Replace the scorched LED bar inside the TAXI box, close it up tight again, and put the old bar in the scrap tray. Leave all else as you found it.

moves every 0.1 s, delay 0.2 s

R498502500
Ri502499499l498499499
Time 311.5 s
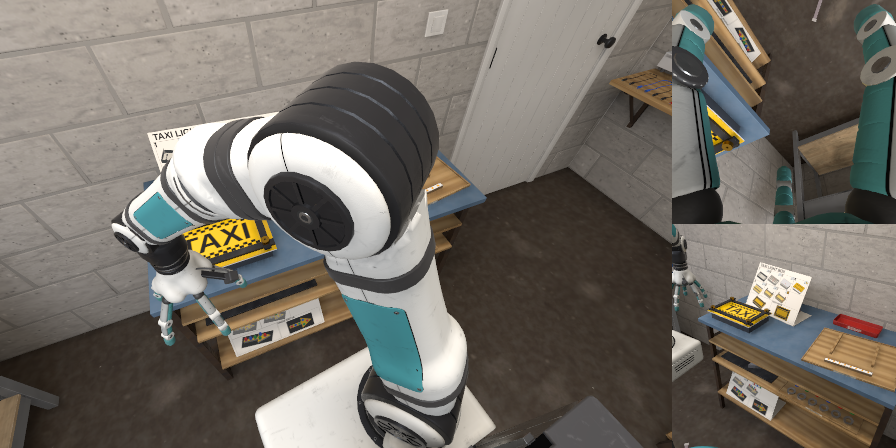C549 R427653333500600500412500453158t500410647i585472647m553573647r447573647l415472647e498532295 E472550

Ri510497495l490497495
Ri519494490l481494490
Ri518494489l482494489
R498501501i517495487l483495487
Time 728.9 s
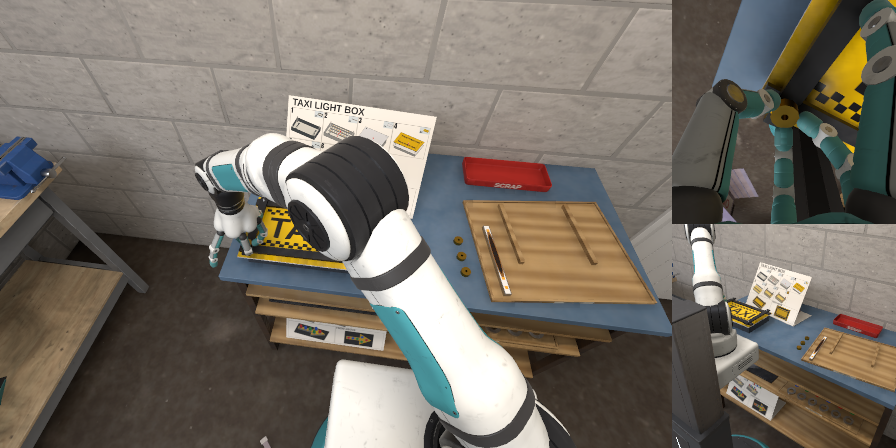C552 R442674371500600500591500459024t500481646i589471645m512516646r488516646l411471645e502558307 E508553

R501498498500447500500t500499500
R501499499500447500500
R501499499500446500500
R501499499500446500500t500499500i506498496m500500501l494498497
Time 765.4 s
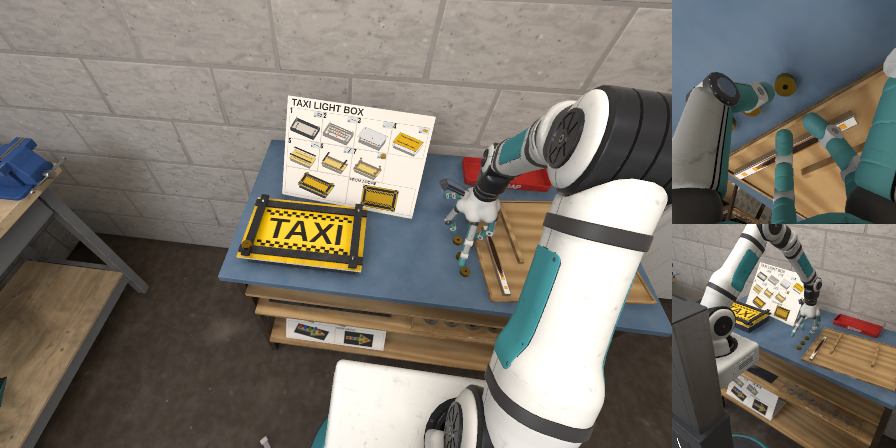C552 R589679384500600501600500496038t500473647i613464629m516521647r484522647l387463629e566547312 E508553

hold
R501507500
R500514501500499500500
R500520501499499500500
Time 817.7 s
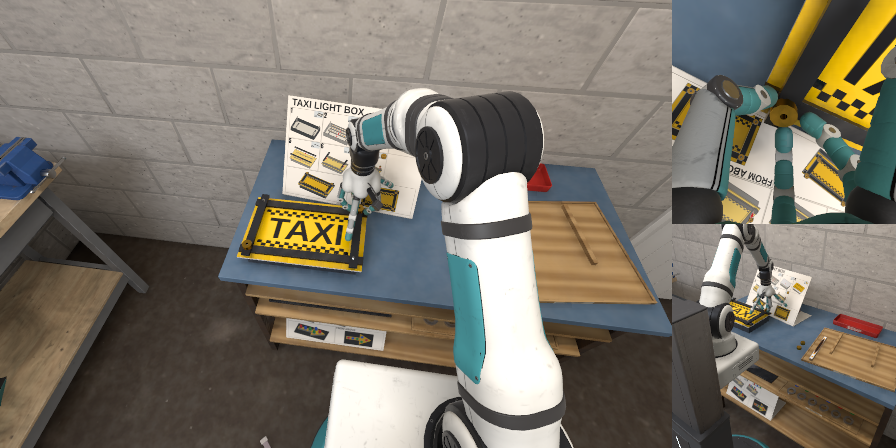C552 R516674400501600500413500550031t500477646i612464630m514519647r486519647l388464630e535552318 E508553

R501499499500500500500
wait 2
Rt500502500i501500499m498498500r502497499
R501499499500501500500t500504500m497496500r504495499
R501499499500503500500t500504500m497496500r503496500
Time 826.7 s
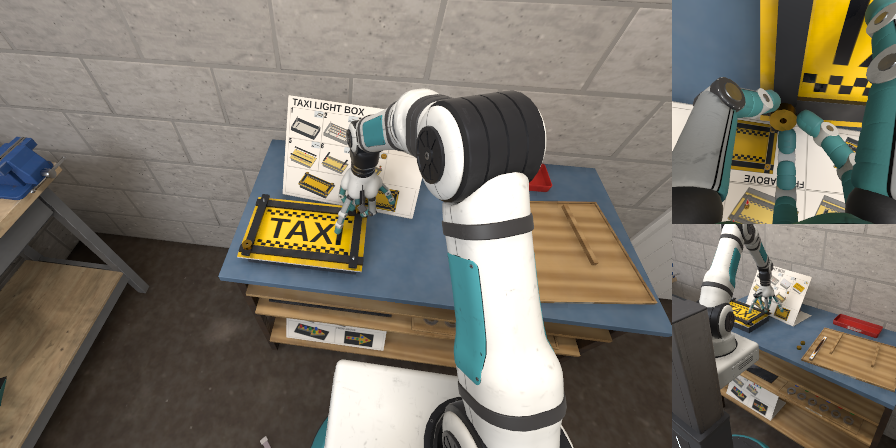C552 R516674399500600501446500584026t500481645i592471644m514513645r488522647l408470644e535552318 E508553

R501499500t500501502m500505502
R501499501500501500500t500502501m499505502r498498500l484495488
R501499501500503500500t500504500
R501499501500505500500t500504498i501499499m497498499r503496498
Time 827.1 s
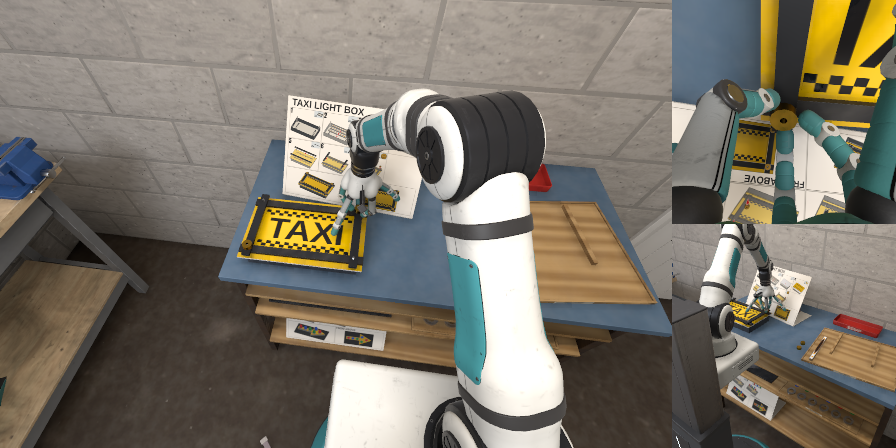C552 R516674400500600500446500584028t500481647i611464631m514517646r486520647l389464631e535552318 E508553

R501499501501511500500t500509495i496501503m494492496r506491496l505502504
R501498501501520500500t500515491i494502505m491488493r509487493l506502505
R500498500500535501500t500515491i494502505m491489493l506502505
R500498500500546501500t500516491i494502505m490490493l506502505
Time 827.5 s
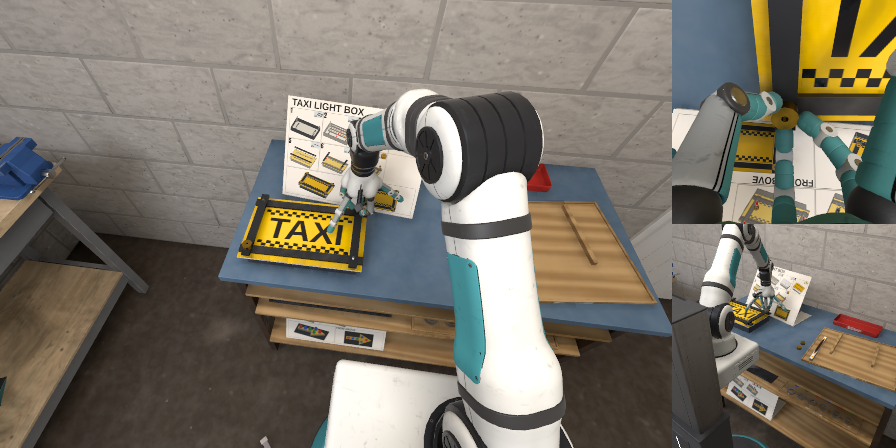C552 R517674400501600501461500592022t500484646i609465632m513515646r489517645l391465632e535552318 E508553

R501498500501551500500i494502505m489492494r505488494l506502505
R502498500501552500500i494502504m488495494r502487494l506502504
R502498500501553501500i494502504m486497494r500485494l506502504
R504498500500553501500i493502504m486499495r498483493l507502504
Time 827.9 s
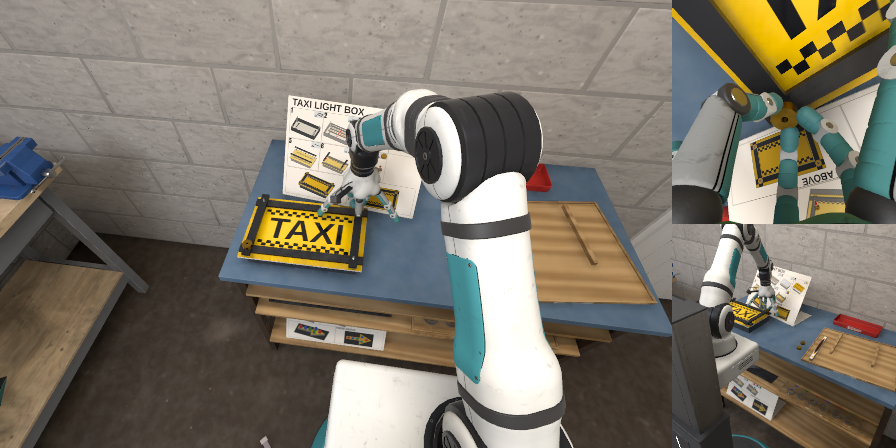C552 R516674400500600501531499595020t500485645i602467638m514509645r493520645l398467638e535552319 E508553

R504498499500552500500i493502504r496481494l507502504
R505498497500548500500t501515491i493502504m489501497r496481493l507502504
R504499496500536500500t501515490i495502503r496482493l507502503
R503500497500524500500t501516489i495502503r496482493
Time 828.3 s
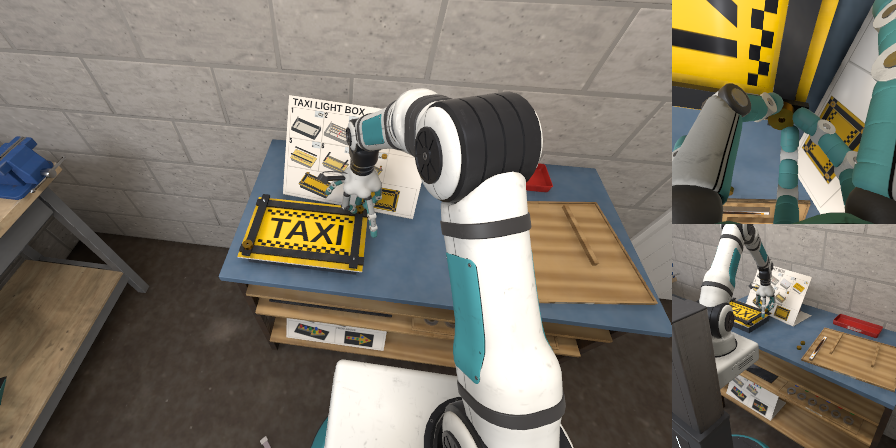C552 R516674401500600501587499549019t500484646i594469642m512510644r493519645l406469643e535552318 E508553

R503502497499518500500t501515491m491502499r499487495
R502504497499517500500t500509494i499500501m494494496r507495496l499500500
R502504497499518500500
R502504497500516500500t500511493m492494495r507495496
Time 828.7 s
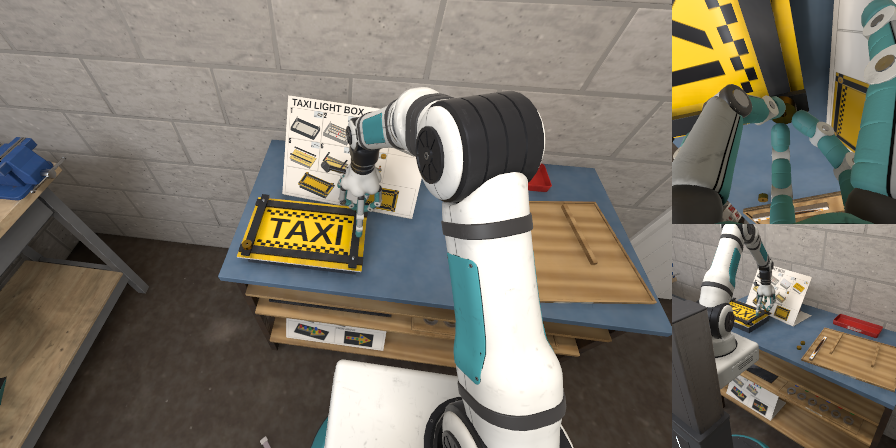C552 R516673401500600501598500520013t500488643i590471645m511511644r488511643l411471645e535552318 E508553

R501504498500509500500
Rt500511494l501500501
hold
hold
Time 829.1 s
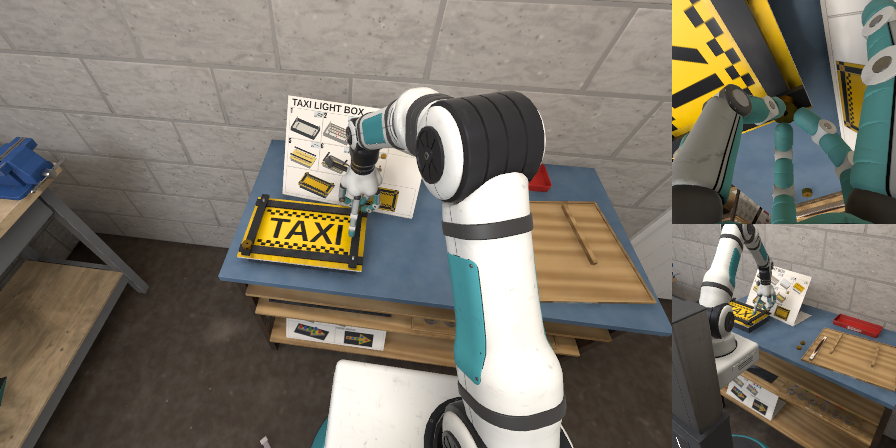C552 R516673401500600501600500505014t500488643i590471645m513510644r491513643l410470645e535552319 E508553

R501499499500500500500
hold
hold
hold
R501499499
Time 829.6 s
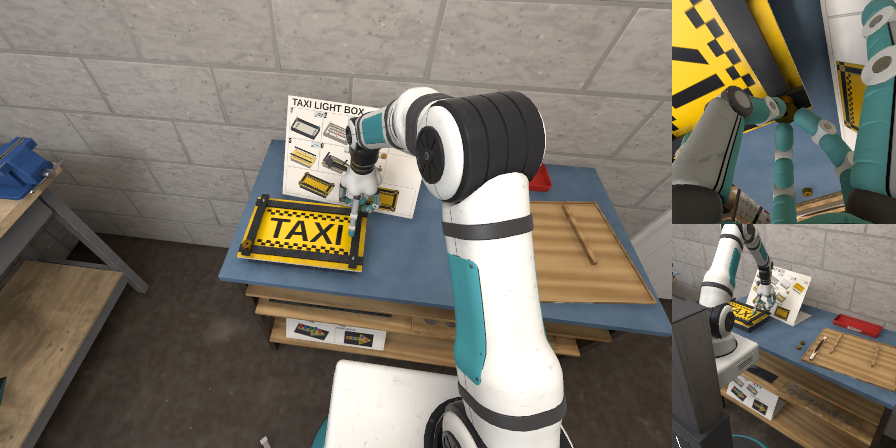C552 R516673401500600501600499505014t500489644i590471645m513510644r490513643l410471645e535552318 E508553

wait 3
R501501499500498500500m491494495
R502504499500493500500t500506495i504499498m493496496r504495497l496499497
R502504499500476500500t500497500i512496493m497502500r500501501l488496493
R502504498499458500500t500490503i516495490m501507503r497506503l482494488
R501504498499448500500t500488503i513496491m503509503r498508503l484495489
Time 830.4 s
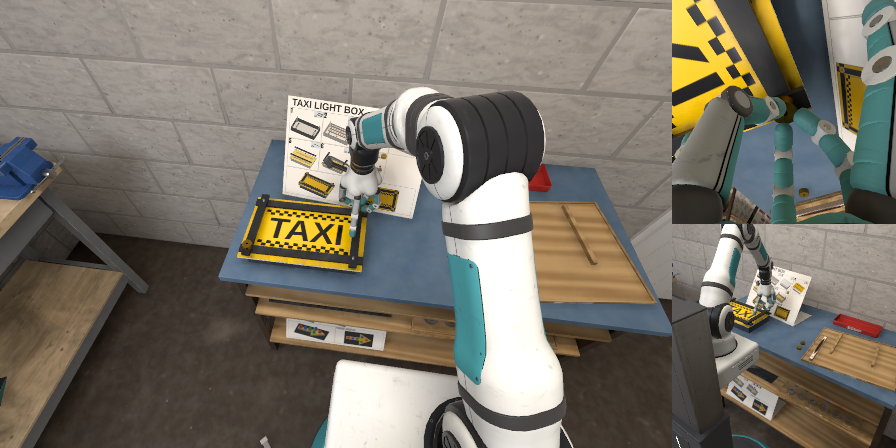C552 R516673401500600501599499514013t500488643i593470644m512510644r489512643l408470644e535552318 E508553

R501504497499446499500t500487504i509497493m504508503r498508503l488496490
R501504496500446499500t500486505m502504501
R501500498500447500500t500494502i504499497r499501500
R501498499500447500500t500499501i504499496
